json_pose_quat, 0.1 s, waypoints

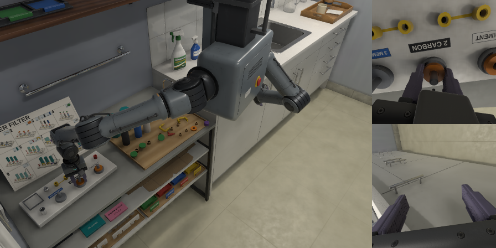R 19 -593 66, -4 -71 -70, -2 70 -71, 94. L 488 485 52, 0 -1 -100, -44 -90 1, 36. Base. Camera -387 925 1118, 41 -64 -65, -84 -54 0
{"right": {"position": [0.019, -0.593, 0.066], "rotation": [0.023, 0.000, -0.922, 0.387], "gripper": 0.094}, "left": {"position": [0.488, 0.485, 0.052], "rotation": [0.004, 0.974, -0.227, 0.000], "gripper": 0.036}, "base": [0.000, 0.000, 0.000]}

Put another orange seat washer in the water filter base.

{"right": {"position": [0.018, -0.593, 0.066]}, "left": {"rotation": [-0.002, 0.973, -0.231, -0.001], "gripper": 0.053}}
